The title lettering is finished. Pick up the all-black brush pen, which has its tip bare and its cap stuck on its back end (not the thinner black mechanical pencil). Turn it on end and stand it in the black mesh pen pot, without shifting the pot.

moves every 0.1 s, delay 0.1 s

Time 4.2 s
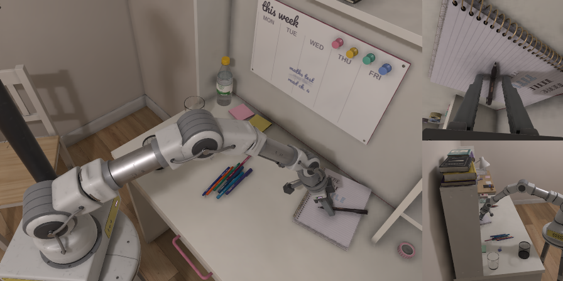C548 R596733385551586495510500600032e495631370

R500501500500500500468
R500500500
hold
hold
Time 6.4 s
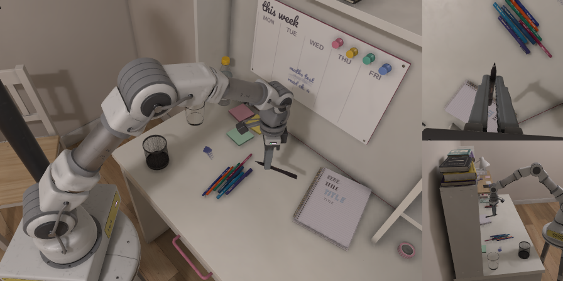C548 R539696400501600494499506600009e472596365

R444483518500498517500
R444482519499498517500e493495500
R445483519499497517500
R445484519499497518500
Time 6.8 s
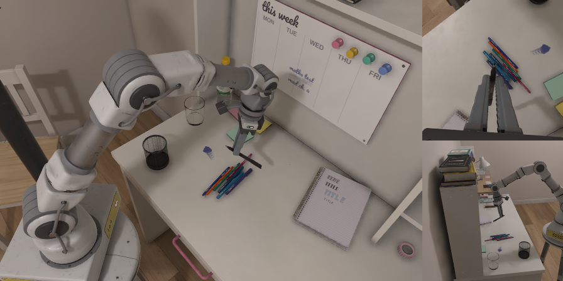C548 R516689408478597493494506600009e468592366

R444484520499497518500
R444485521499497518500
R444485520499497518500
R446486520499497518500
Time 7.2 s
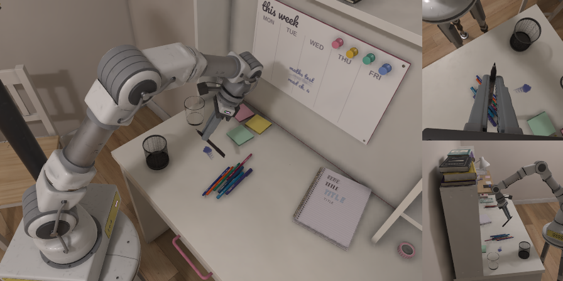C548 R493682416455589490488505599009e465591368

R446489521500497518500
R447492521500498518500
R450497519499498517500
R456501517499498514500
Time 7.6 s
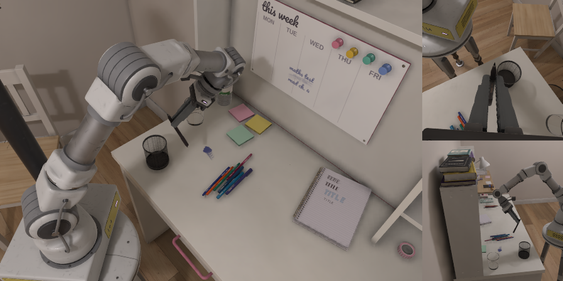C548 R470677424434574487483502599009e465593372

R463505514500499509500
R469506511500499505500
R477506508
R482506506
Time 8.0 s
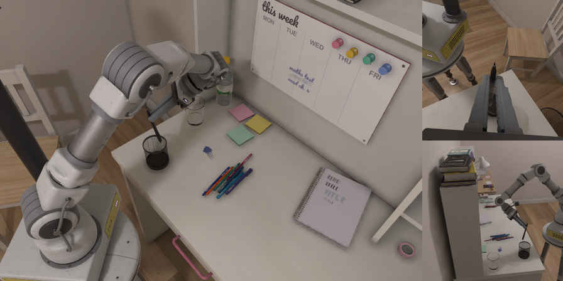C548 R454679430424564484481501598009e465595376

R490504503
hold
hold
hold
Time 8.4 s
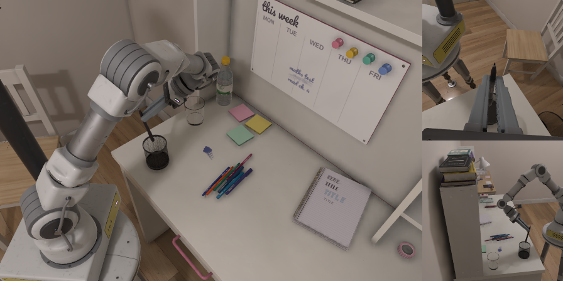C548 R449680432424563484481501598009e464595377

R500509500500500499500
R500520501
R500530502501500498500
R500537502501500497500
R499539500
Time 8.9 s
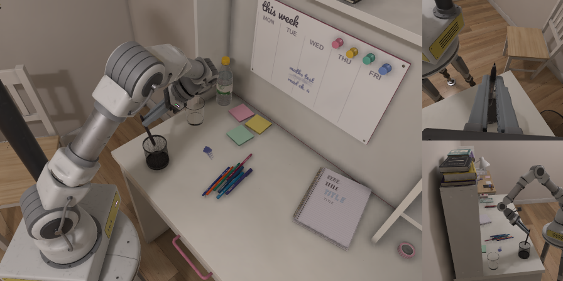C548 R449688432425564485480501598009e466597379

R499538500500500498500
R499532500501500497500
R498526500
R498519499
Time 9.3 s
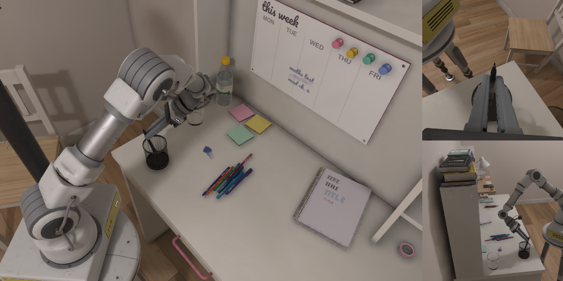C548 R448703432427567485480501598009e470603383

R499514499500500499500
R500507500
hold
hold
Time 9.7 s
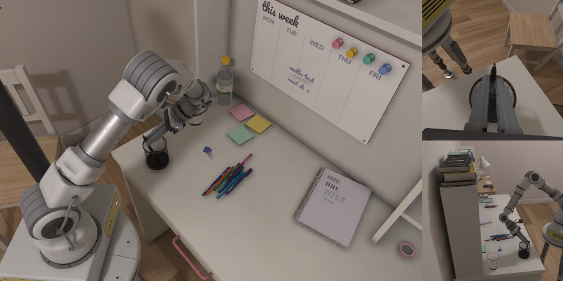C548 R447709432428568485480501598009e471606385

hold
R500500500500501500516
hold
R500500500500500500500
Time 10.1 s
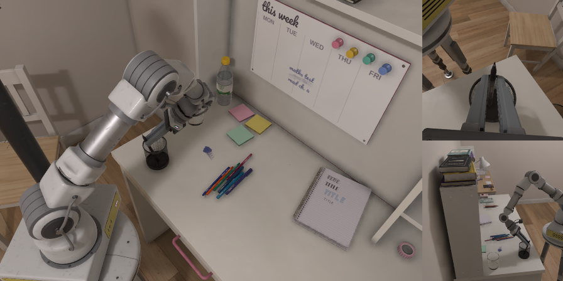C548 R448709432428568486481501598020e471606385

hold
R503497501
R509491502
R516484503500500500506
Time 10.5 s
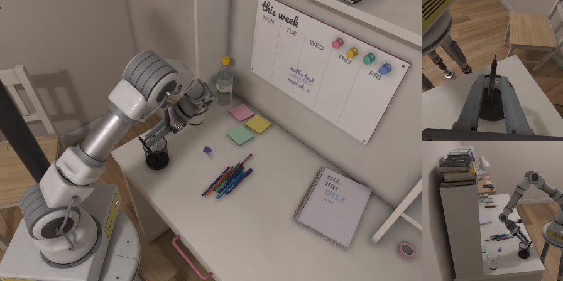C548 R448708432428568485481501598025e471606385

R521478504
R524472504500500500526
R525468505
R523468505500500500528
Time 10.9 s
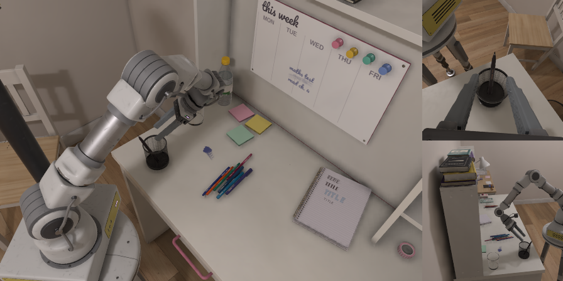C548 R457698434428568485481501598052e471604383

R521471504
R517475503500500500511
R514480503
R509486502
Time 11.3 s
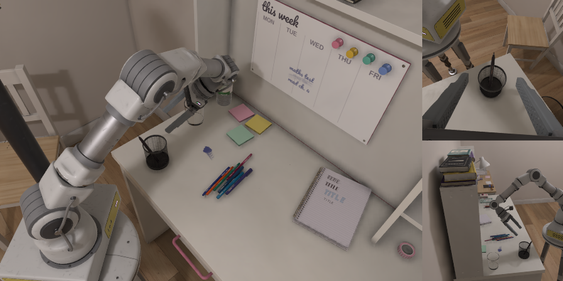C548 R466687436429569486481500598080e471603381

hold
R501499500
hold
R500500500
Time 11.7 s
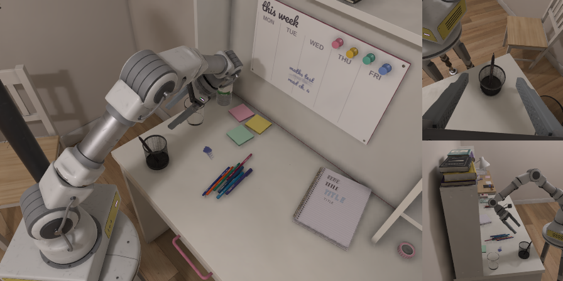C548 R467684436428568486481501598080e471603381

hold
hold
hold
hold
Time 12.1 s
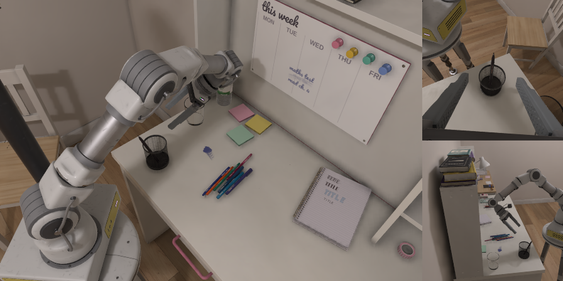C548 R467684436428568486481501598080e471603381

hold
hold
hold
hold
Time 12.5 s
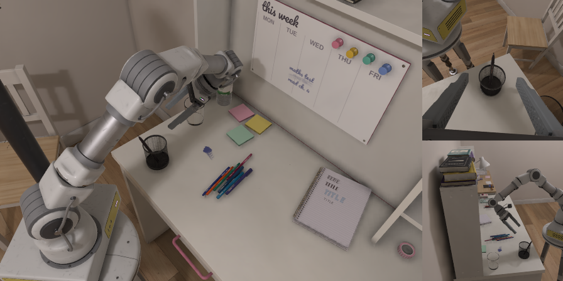C548 R467684436428568486481501598080e471603381

done
